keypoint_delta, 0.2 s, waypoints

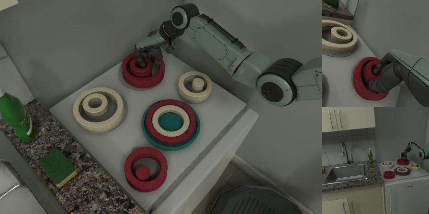R -25 687 693, 3 100 -1, -93 4 38, 15, tips 19 33 148, 20 80 150, 8 52 90, -14 48 79. Base. Camera 1614, 3 81 58, 100 -3 0

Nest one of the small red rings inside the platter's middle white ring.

R500504500495501502504500498t500503500i500496500m500500500r500500500
